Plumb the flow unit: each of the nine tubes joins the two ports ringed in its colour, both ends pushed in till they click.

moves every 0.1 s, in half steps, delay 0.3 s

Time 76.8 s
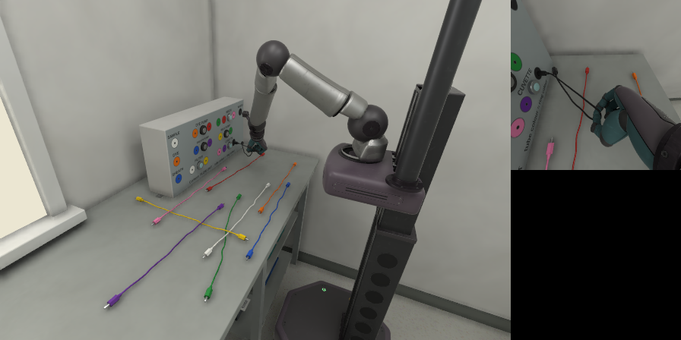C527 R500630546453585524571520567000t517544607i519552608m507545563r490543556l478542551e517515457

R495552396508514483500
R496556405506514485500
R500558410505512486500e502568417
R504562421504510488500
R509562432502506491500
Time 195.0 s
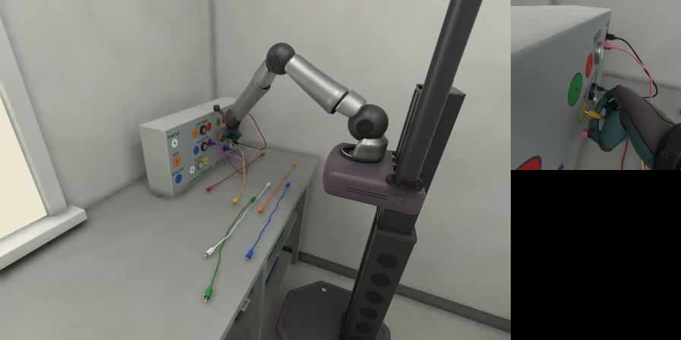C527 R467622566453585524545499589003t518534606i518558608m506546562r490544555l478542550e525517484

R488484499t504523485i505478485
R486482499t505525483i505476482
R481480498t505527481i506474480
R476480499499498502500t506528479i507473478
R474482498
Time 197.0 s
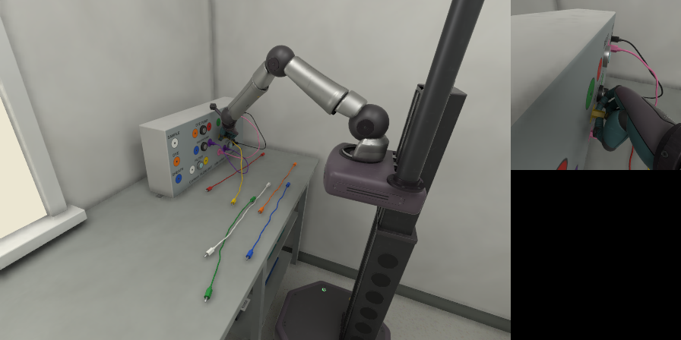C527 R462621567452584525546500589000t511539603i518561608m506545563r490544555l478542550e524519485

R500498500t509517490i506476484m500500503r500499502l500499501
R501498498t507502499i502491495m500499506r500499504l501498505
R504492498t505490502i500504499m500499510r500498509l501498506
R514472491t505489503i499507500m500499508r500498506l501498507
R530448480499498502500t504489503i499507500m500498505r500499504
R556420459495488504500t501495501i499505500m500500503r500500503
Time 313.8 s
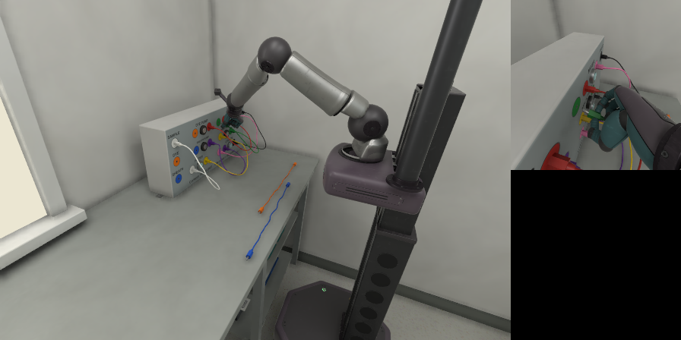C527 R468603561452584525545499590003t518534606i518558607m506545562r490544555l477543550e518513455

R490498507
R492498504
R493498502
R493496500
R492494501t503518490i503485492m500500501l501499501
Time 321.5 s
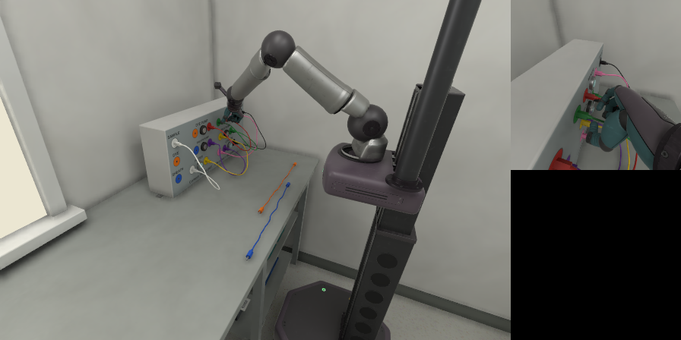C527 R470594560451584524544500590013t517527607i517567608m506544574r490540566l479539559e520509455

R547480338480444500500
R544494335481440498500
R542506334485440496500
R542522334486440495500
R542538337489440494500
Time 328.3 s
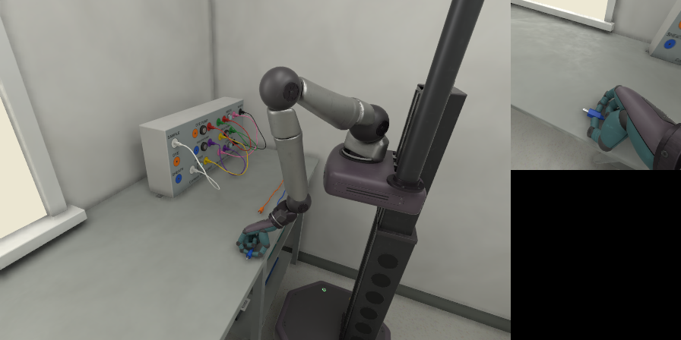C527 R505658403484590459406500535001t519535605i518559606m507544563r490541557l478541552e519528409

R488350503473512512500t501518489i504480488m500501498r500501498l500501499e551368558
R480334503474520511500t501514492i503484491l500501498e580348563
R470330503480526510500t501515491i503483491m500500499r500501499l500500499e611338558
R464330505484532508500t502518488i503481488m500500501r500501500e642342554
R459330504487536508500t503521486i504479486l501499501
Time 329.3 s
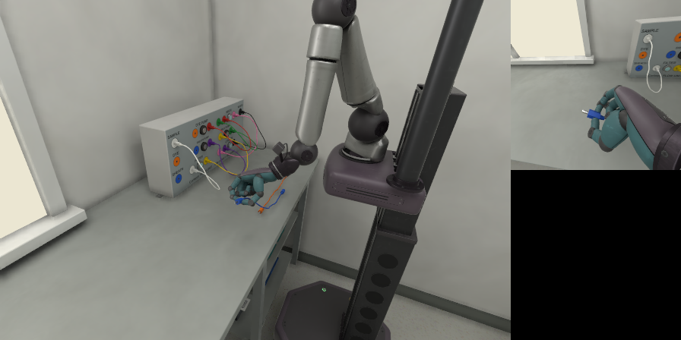C527 R494605403462575447418499558003t518535606i519558607m507546562r490543555l478542550e552483427

R456330502490540510500t501512493i502488494m500499500
R458332503491540508500t502513492i502487492
R458334506493540510500i503487493
R457336510493540510500t501512493i502488494
R454362535496546509500t501513492i502487493
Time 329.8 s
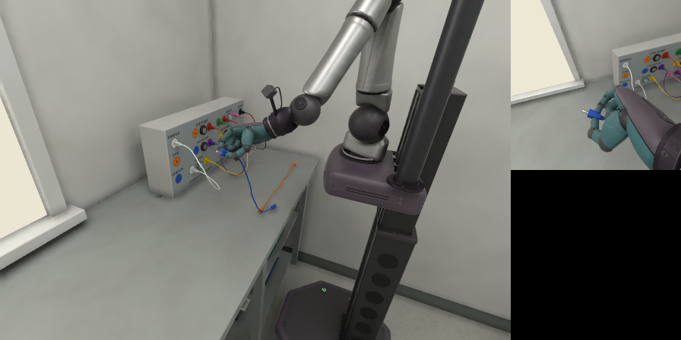C527 R484569404442567454438499578003t518534606i518558607m507546562r490543555l478542550e582471439

R449406574498552506500t502516490i504484491
R451474608500552500500t503519488i503482488m500500501
R462540627501544496500t504522486i499480487
R474588631502536491500t504524484i504477484
R486614629503530490500t503521487i504481487m500500499
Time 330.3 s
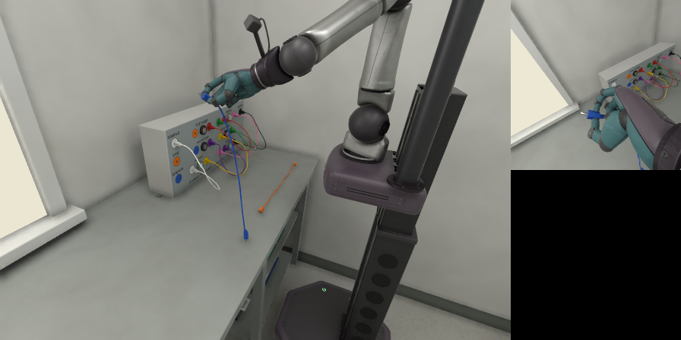C527 R473537409426561473465500594002t517534606i524557607m507545562r490543555l478542550e588470443

R488620626501528488500t503516490i503484490m500501498r500501499l500501499
R490618627500528487500t502512493i502488493
R489614632500528487500t503514492i503486492l500500501e420522473
R488608636501528486500t503517489i504483489m500500501r500500501
R487602640499528484500t503520487i505480487m500499501
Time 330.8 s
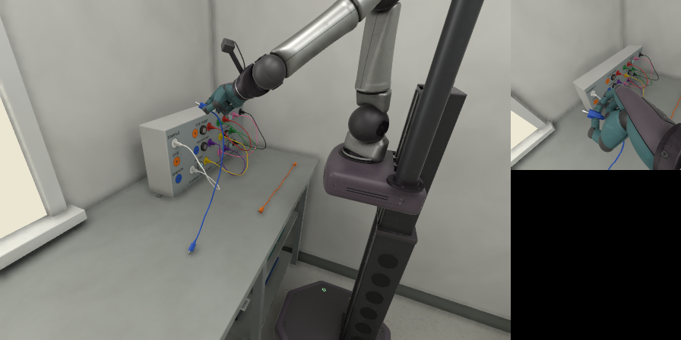C527 R467553436425566494492500600002t518535605i519558607m507545562r490543555l478542550e577472439

R485596644499530484500t503522485i505478485
R485592646496530485500t503525483i506477483
R487592648496532485500t503526481i506476481
R487590648496532485500t503526482r500499500
R487590648496532485500
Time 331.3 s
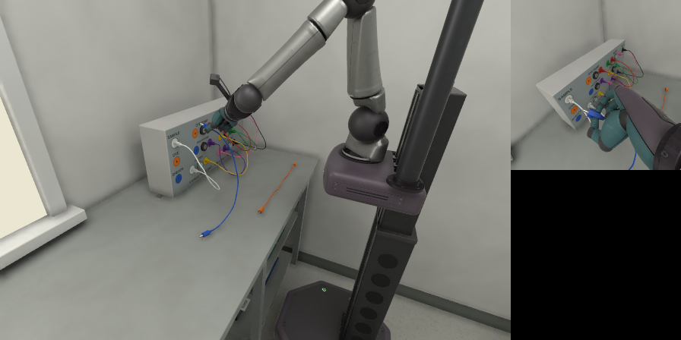C527 R464576465433573509512500599002t519535605i518558607m507545562r490544556l478542551e559478435

R483594640495528486500e398574546
R477598630497526488500e399584552
R467604610497520490500e404594551
R458606589498514493500e410602550
R455600564498508496500
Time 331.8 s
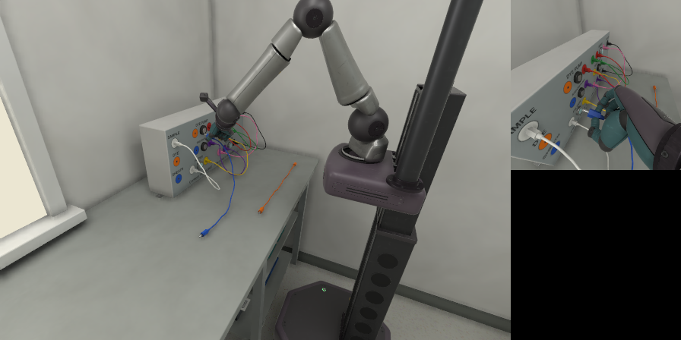C527 R460596497445581520534500594001t518535605i518558607m507545562r490543556l478542551e537490442

R457586540498504499500
R469560522
R483532510
Rt503522485i505478484r499501499
Rt503518489i504481488m500501499r499501498l500501499
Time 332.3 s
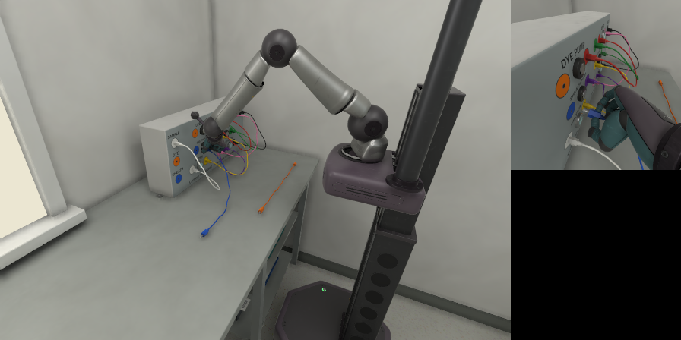C527 R452618515452584524544499590001t518535605i518558607m507545562r490543556l478542551e519510451

Rt502514492i503485491m500501498l500501498
Rt502510494i502488493m500501499l500500499
hold
Rm500499501r500500501l501499501
hold
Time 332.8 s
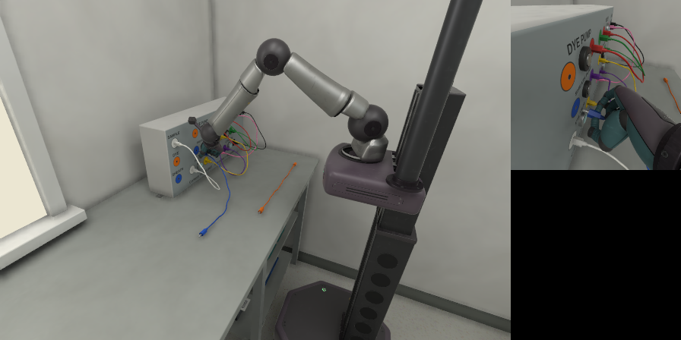C527 R449622516451584524544500590002t518535605i519558607m507546561r489544555l477543550e517514453

hold
R498498506498500499500
R491498508498500496500
R487498510
R486498509
R488498506
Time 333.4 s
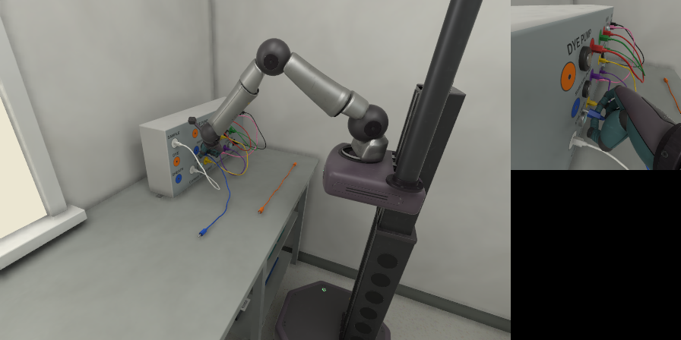C527 R449622516451584524544500590003t519534605i518558607m507545561r490544555l478542550e517514453

R490498507
R494498505
R495498504
R495494504
R493492502t501515492i503486492m500500501
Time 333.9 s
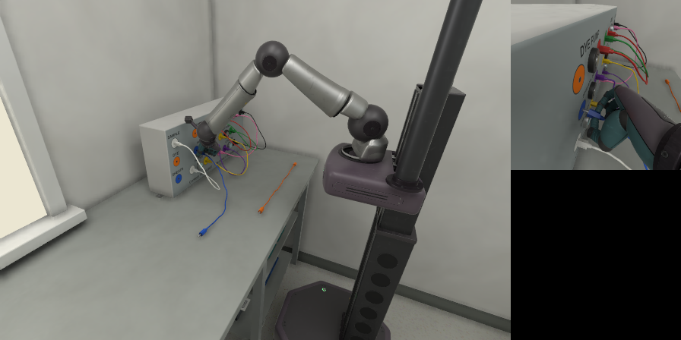C527 R446622518453585523544500590003t519534605i519558607m507545561r490544555l478542550e516516456

R492488504t502517490i504483490
R490484503t503520488i505481488
R486480502t504522485i505478485
R483480502t505525483i506476482
R480482503t505526482i506475481
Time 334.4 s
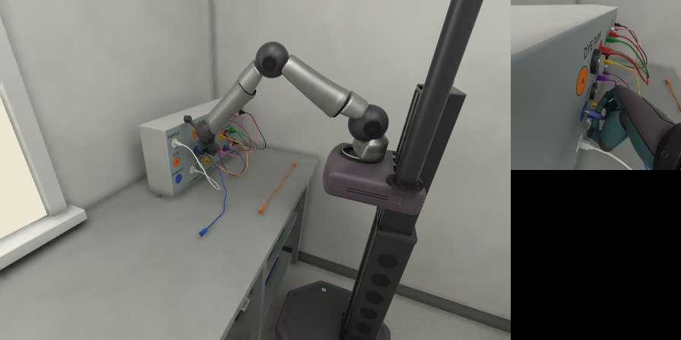C527 R445622518453585524544500590002t518535605i518558607m507545562r490544555l478542550e516516456

R478482503
R472484504
R467488508t506527480i507472478
R461492508
R458496506
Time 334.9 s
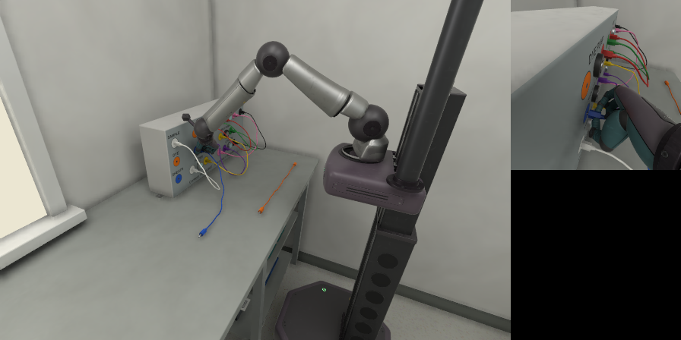C527 R444620519454585524545499589002t516535605i518559608m507545562r490544555l478542550e516516457

R463494500500498503500
R467492498
R468490496t510524484
R471488496
R484492501500496503500
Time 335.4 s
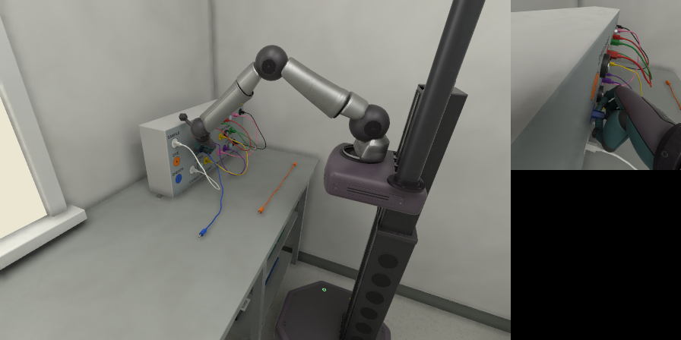C527 R441621519454585524546499589000t511538603i518560608m507545562r490544555l478542550e515519459

R498498506501494506500e501494488
R500500507
hold
hold
hold
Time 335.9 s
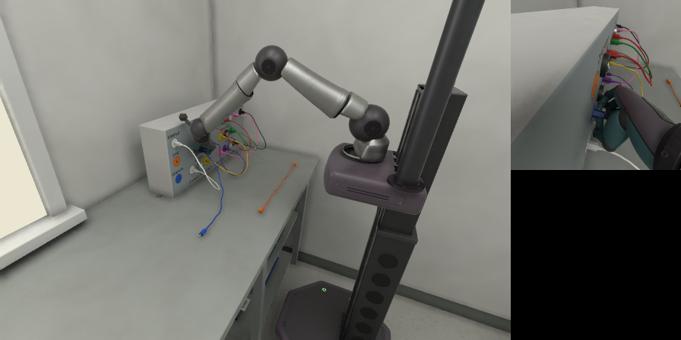C527 R441621519452584525546500589000t511539603i518561608m507545562r490544555l478542550e515518458

R498498503t509523485i507471479l500500501
R502498501t508516492i505477485m500500502r500498502
R503498500t506502499i501492495m500499507r501496505l501499503
R504494498t505490503i500504499r500499506l501497507
R512478494t504489503i499507500m500498507r500499509l501498505
R528454483502498501500t503490503i499507500m500498506r500500508
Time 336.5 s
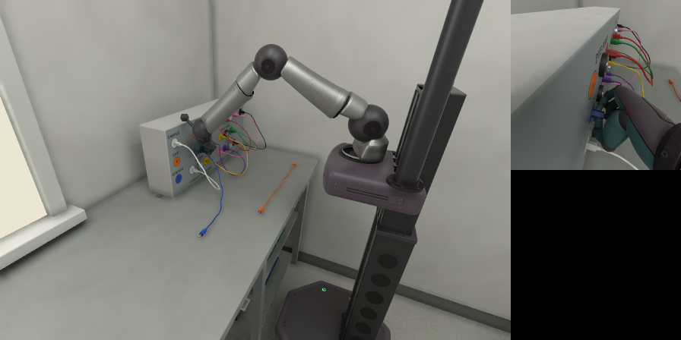C527 R442621519451584524545500590000t513538603i518560608m507545563r490542556l478542551e515518457

R550426463504492498500t501496501i499505500m500500506r500499507l500500502
R566410439508480496500i500501500r500500502
R573420410514462491500t500501500i500499500m500501501r500500499
R571442386520446490500l501500501
R563468370523434490500l501500501
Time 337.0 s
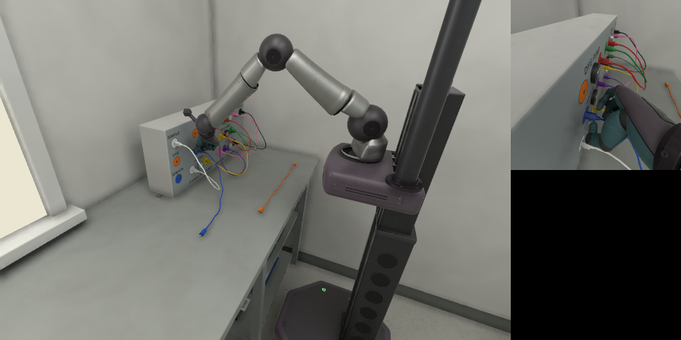C527 R446613516451584524542499591015t518526607i517568608m507543574r490540568l478539558e519511454

R554486365522428491500
R542504367518426493500
R532518371514426495500
R522530374508424496500
R515538374504422495500
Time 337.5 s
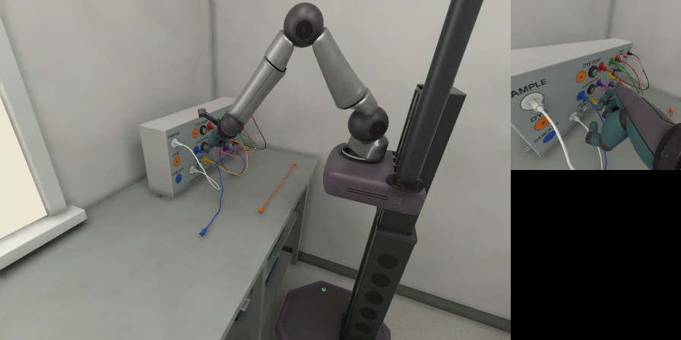C527 R459603490448584515501483599013t518527607i517567608m507543574r490540566l479539559e533494437

R509542374498422493500
R508544373494422491500
R505544376490424487500
R504550381489424484500
R504570388488428479500
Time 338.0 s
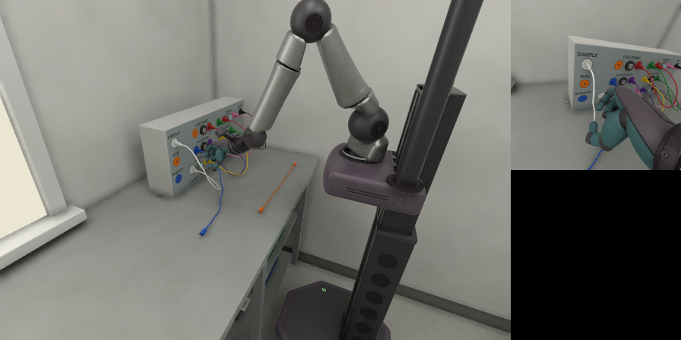C527 R463610463451586490449480584013t518527607i517567608m507543574r490540566l479539559e537491434

R503594400491434478500
R502620421492450481500
R502632447494466488500
R502618474495482494500
R502592491
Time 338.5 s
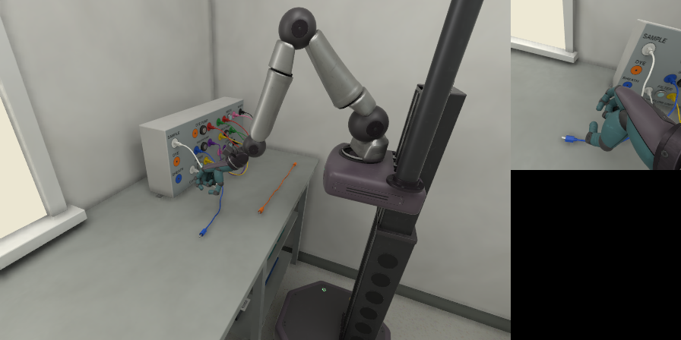C527 R465625437475590464412495548013t518527607i517567608m507543574r490540566l479539559e531496446

R501552498
R502524501
hold
hold
hold
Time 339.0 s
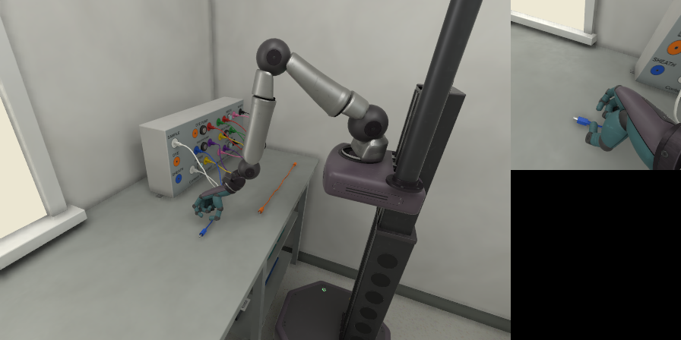C527 R465646432483590459407500538013t518527607i517567608m507543574r490540566l479539559e517514452

R501516496501496498500
R500532487501490498500e483530492
R497546480501488498500
R495550476502490501500
R497548478
R497542480
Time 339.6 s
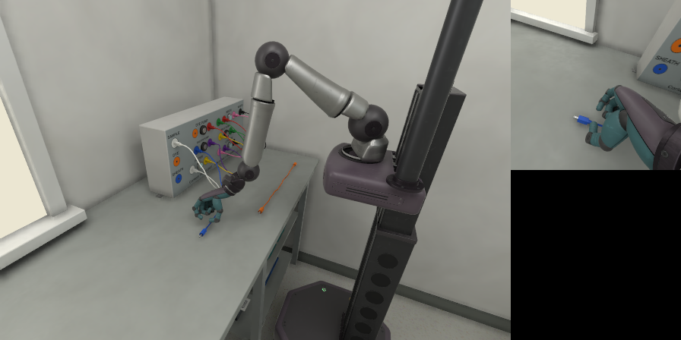C527 R465648431485590459407501536013t518527607i517567608m507543574r490540566l479539559e515517451

R498526489
hold
hold
hold
Rt499504500i500495500
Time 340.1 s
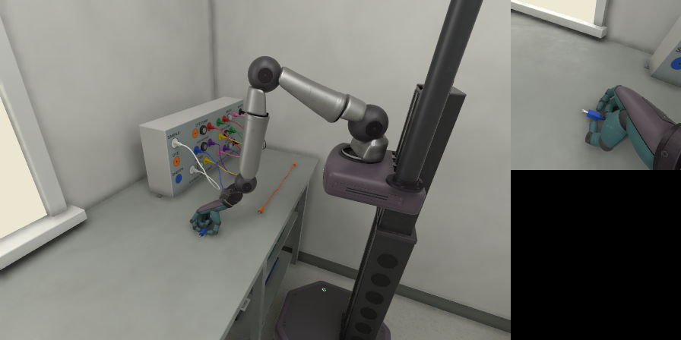C527 R464657427486590459405500532013t518527606i517567607m507543574r490540566l479539559e511526448

hold
hold
Ri500496501
Rt499502501i500496501
Rt499498501i500496501
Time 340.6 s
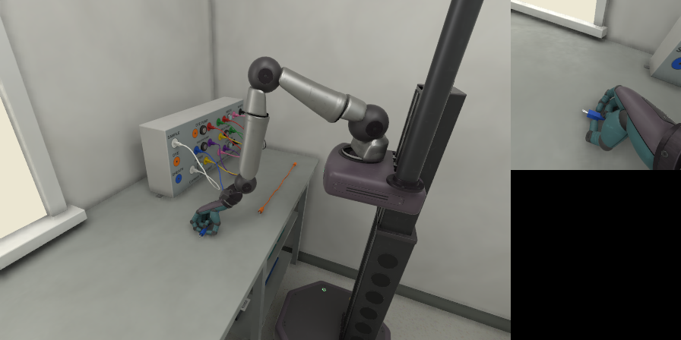C527 R463657427486590459405500532008t518530605i518563607m507543574r490540566l479539559e511526448

Rt500504499i501496498
Rt501516493i503485492m500500498r500500497l500500498
Rt503527485i505478484m500500497
Rt503529483i505476482m500500497r500500497l501500497
Rt503528483i505476483m500500497r500500497
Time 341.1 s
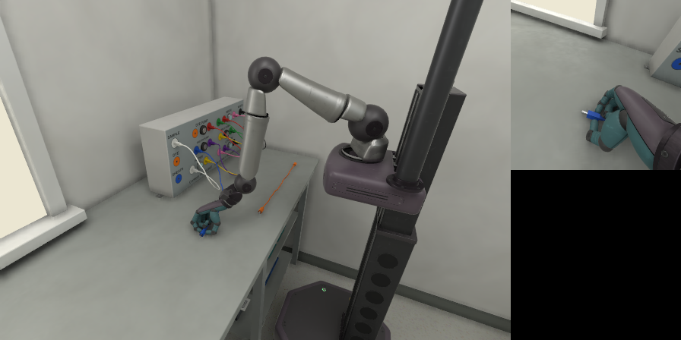C527 R463658427486590459405500532005t518531605i518559607m507543574r490540566l479539559e511526448

Rm500500497r500500497l501501498
Rt503527482m500500497r500500497l500500498
Ri505475482m500500497r500500497l500500498
hold
Rm500500497r500501497l500501498
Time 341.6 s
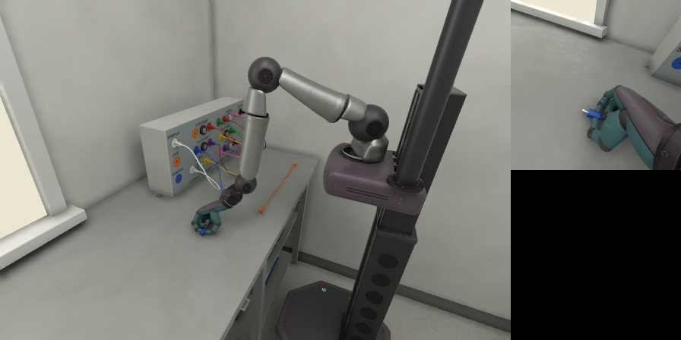C527 R464658427486590459405500532002t519534605i519558606m507543569r490540561l479540555e511526448

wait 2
Rm500501498r499501499l500501499
hold
R502496504
R498474513m500501499r500501499
R494442525
R489398542496506505500t503524483i505476482r500501499l500500499
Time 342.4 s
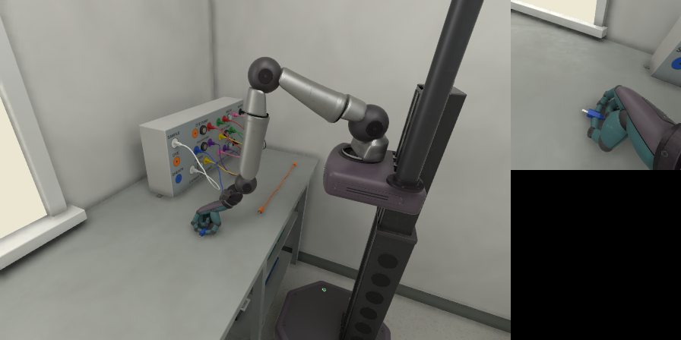C527 R464658427486590459405500532002t519535605i519558607m507544563r490541557l478541552e511526448

R489370554496514512500t502520487i504479486m500500499r500501498l500501498
R486354562494528525500t502516490i504483489m500501498
R485352564492540534500t501513493i502486492r500501498l500501499
R486358562493552540500t501515491i503484490m499500500r500501500
R485362564496560539500t502519488i504481488m500499501l500500501
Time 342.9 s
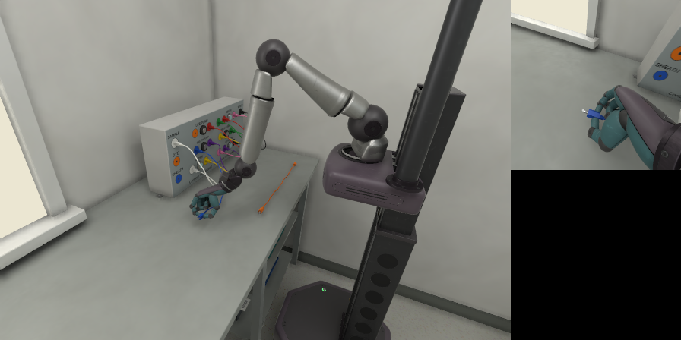C527 R461641434481589459407497536002t518535606i519558607m507545562r490543555l478542550e517514453

R485364564500564537500t503522485i502479485e558434436
R484370565503568532500t504524483i504477483m500500501l501499501e559442432
R482390567504572525500t505526481i506475480
R481420568502576517500t505527481
R480464570500578510500
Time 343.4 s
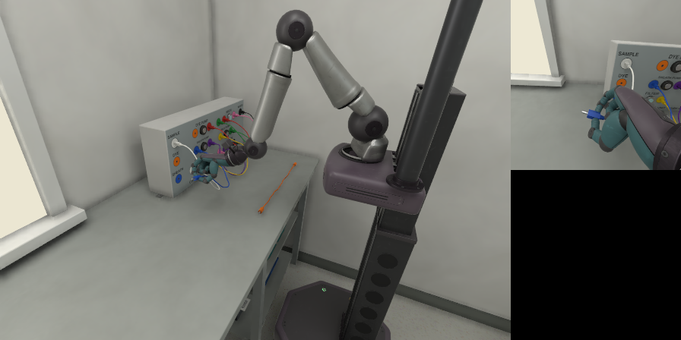C527 R456611447444578471431476569002t517535606i519558607m507545562r490543555l478543550e529497449

R478504569496580502500
R480548567489580494500
R481574566482580491500
R482596564474578488500
R480604563468574489500t504523484i506477482
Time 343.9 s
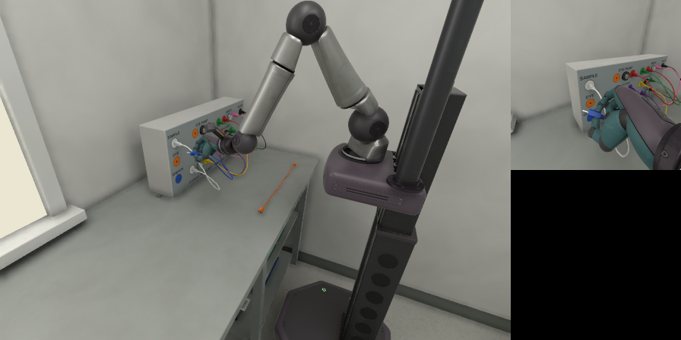C527 R451600463431572507480471593002t517536605i518558607m506546562r490544555l478542551e534493437

R474612561464566488500t504520488i505480486m500500499l500501499
R466618559464558491500t503519489i504480488
R456618552471542496500t503522486i505478485
R452612544480526497500t504525483i506476483m500500501l500499501
R456592532490512500500t504528480i506473479
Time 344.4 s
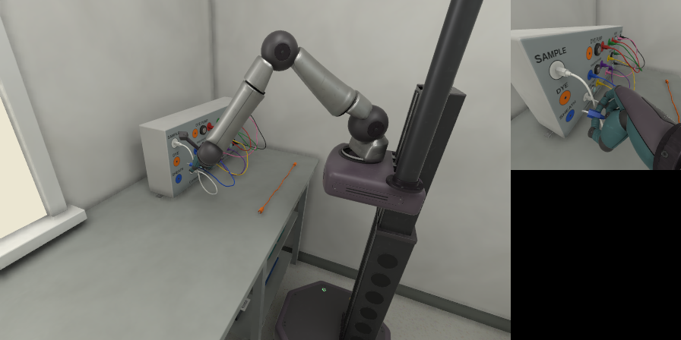C527 R446621477446580525530490595002t518535605i518558607m506546562r490544555l478543550e520509441

R466568525
R480538513
Rt505525483i506475482
R500502503t505522486i505478485m500500499l500501499
Rt504518490i504481489m500501498r499501498l500501498
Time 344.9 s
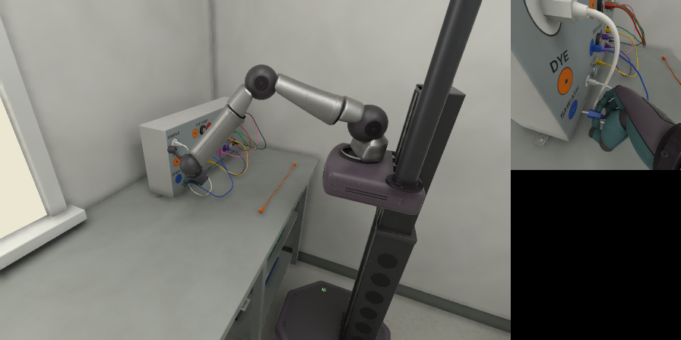C527 R437641485452584525545500589001t516536605i519558607m506546562r490544555l478542551e509531450

Rt503514493i503485492m500500498r499501499l500501499
Rt503514493m501500500l501500500
Rm500499501r500500501
R496496505
R492496511
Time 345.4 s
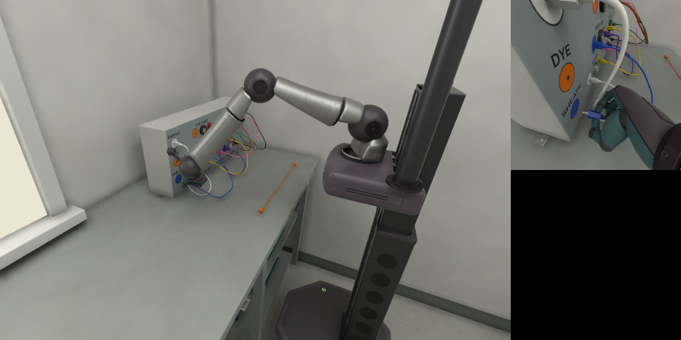C527 R436642485451584524545500590003t516535606i518558608m506546561r489544554l477543549e508534451

R488496513
R486498512
R487498508
R488498506
R489496504
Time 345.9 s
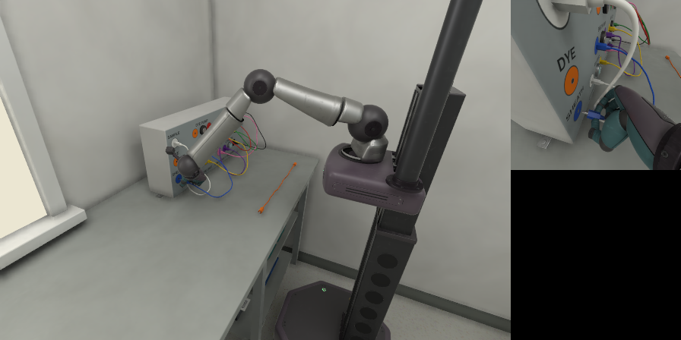C527 R435642487451584524545500590003t517534606i519558608m506545562r490544555l478543550e508534451

R490494503
R489488502m500500501r500499501l500499501
R487484500t504518489i504482489
R484480501t504521487i504480487
R482480501t505524485i505478485
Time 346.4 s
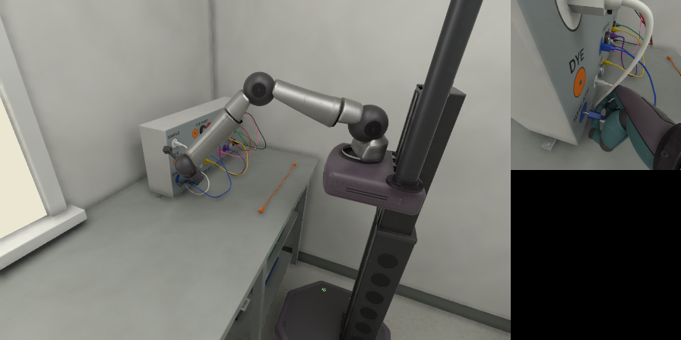C527 R432642488452584525545500589002t516534606i519558607m506545562r490544555l478543550e508536452

R478480503t506526483i506475482l501500500
R476484502t507528479i507473478
R472484504
R468486509i507472477
R463488510t508526481
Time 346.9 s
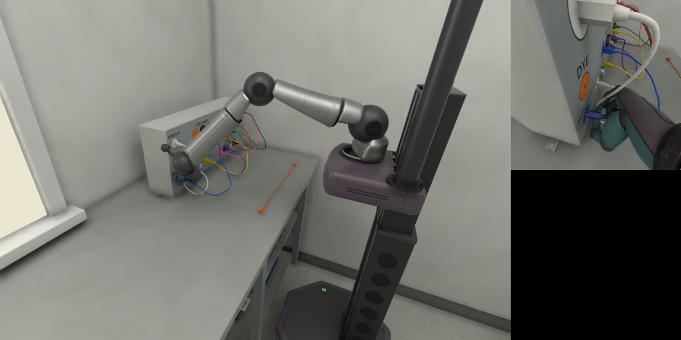C527 R431640488452584525545500589001t514536606i518559608m506545563r490543556l478542551e508536453

R459492512
R457492508
R462490504
R467488500
R470486500499496502500
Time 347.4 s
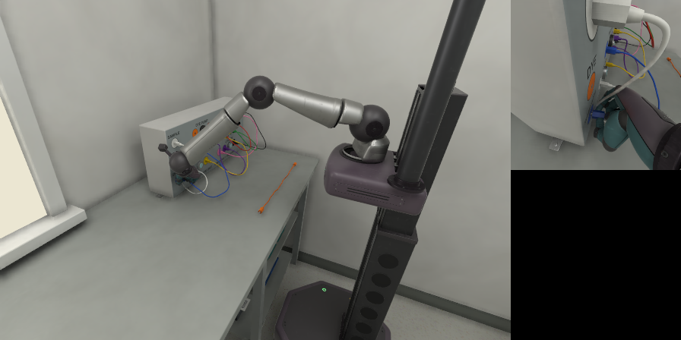C527 R428640488453584525546499589000t509539603i518561608m506545563r490543556l478542551e507539453

R479490502
R492498507
R497500508
R497500508
hold
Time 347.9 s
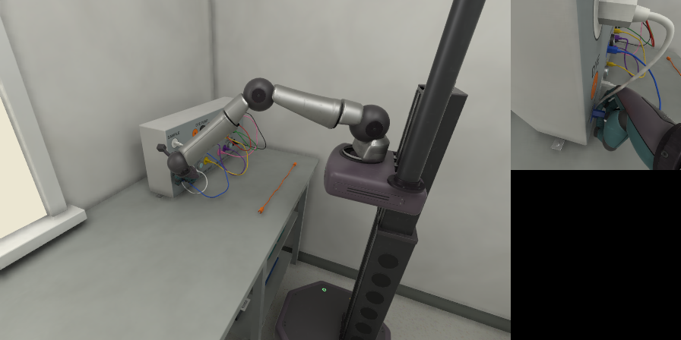C527 R428641488453584525546500589000t510540603i518562608m506545563r490543556l478542551e507541453

hold
hold
hold
R498498503t510523484
R502498501t509519488i506473483m500500502r500500501l500500501
Rt508506498i503486493m500498504r500498504l501499503
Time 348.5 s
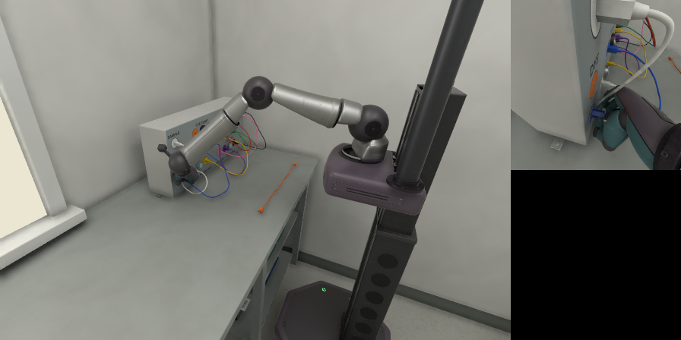C527 R428641488452584525545500589000t511540603i518562608m506545562r490543556l478542551e507540453

R504494501t506492503i500501499m500497508r500498508l501498507
R512476494t505488505i498506500m500499506r500499505l500498505
R524450488t504488504i498507500m500500505r500500503l500499502e515442486
R548416479504494501500t501493501i498506500m500501506r500500504l500500502e528402479
R570388477510488503500t501499499i500502500r500500502e546374472
R584372481520476503500t500501498i500499500m500500503r500500502e564358465
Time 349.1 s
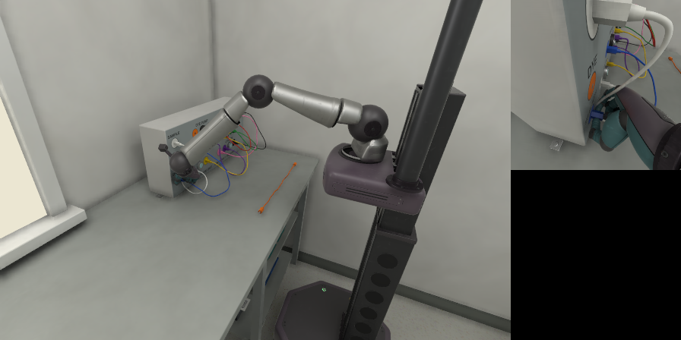C527 R429640488452584524545500589005t516533606i518563608m506543569r490541562l478540557e507538453

R591366486526464505500r500499501l501500501e578356459
R596366492531454506500e592360457
R602370494532446507500
R614392498531438508500l500500501
R624418498527432510500
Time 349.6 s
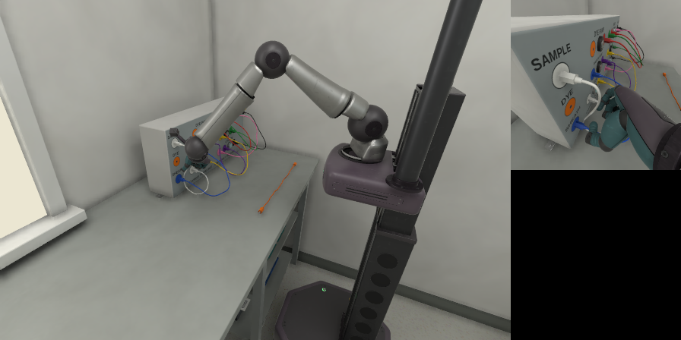C527 R441618484447581526534492594014t518527606i517567608m506543575r490541565l478539559e518512447

R630462497520428507500
R628498493514428505500
R627534490507428500500
R627556488501428496500
R630570487497428488500
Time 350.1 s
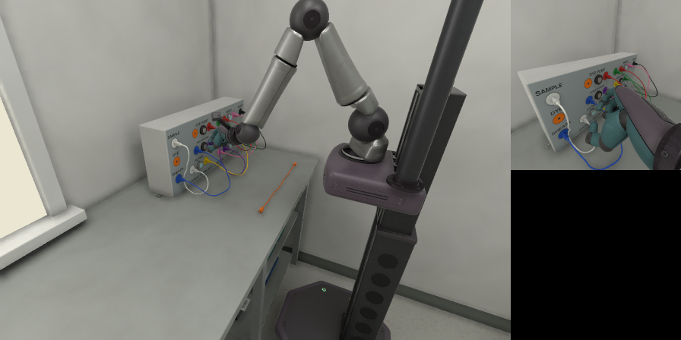C527 R464596483432572515492472596013t518527606i517567608m506543575r490540566l479539560e539489443

R630576487493430480500
R627578488493432472500
R622576487494434465500
R612588481497438460500
R599604474501442458500
